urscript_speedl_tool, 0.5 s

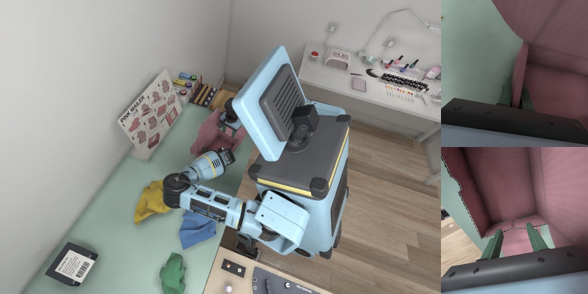R 120 961 757, -1 100 0, -83 -1 56, 49. L 1 1016 586, -43 85 31, 56 -2 83, 13. Base. Camera 1037, 6 82 56, 100 -8 0

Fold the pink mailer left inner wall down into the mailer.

speedl(in_tool([0.000, 0.000, 0.000, 0.00, 0.00, 0.00]), a=5) # right
rq_move(137) # right
speedl(in_tool([0.001, 0.001, 0.000, 0.00, -0.01, -0.01]), a=5) # left
rq_move(246) # left
set_base([0.000, 0.000, 0.000])
